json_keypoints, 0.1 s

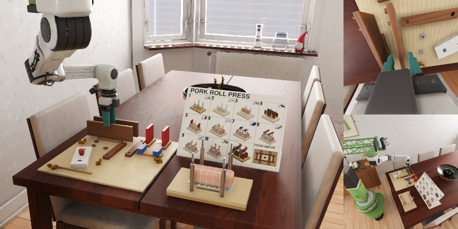R 777 300 98, -1 0 -100, -96 -28 1, 41. Base. Camera -343 -820 694, 77 54 -33, 58 -82 2
{"arm": {"points": [777.8, 300.2, 218.4, 806.0, 308.9, 98.2, 747.8, 291.8, 98.6]}, "base": [0.0, 0.0, 0.000]}

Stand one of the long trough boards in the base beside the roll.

{"arm": {"points": [776.5, 299.9, 213.2, 802.2, 308.5, 93.2, 750.2, 293.2, 93.2]}}
